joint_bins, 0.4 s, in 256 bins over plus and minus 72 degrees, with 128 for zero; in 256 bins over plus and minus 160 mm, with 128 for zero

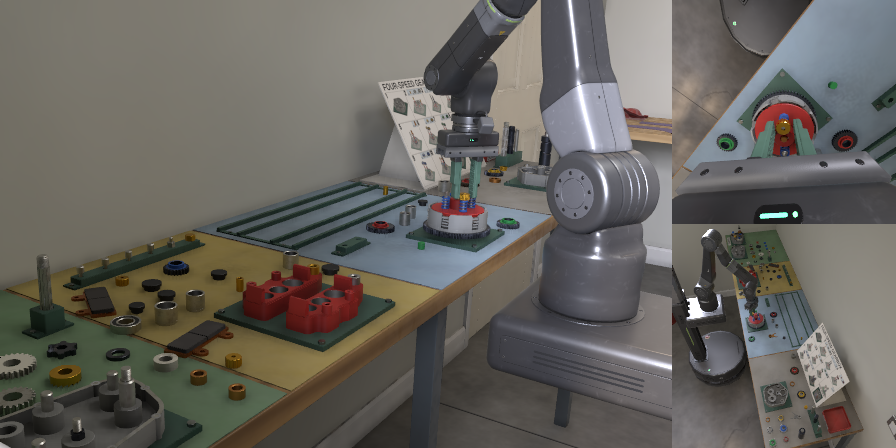R joints 27 27 105 0 49 -165, 373 -237 951, -1 0 -100, 67 75 -1, 26. Torso joints 465. Base. Camera -184 1099 1283, 52 -81 -27, -84 -55 3

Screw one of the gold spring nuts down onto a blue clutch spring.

128 128 128 128 128 129 0 128 128 128 128
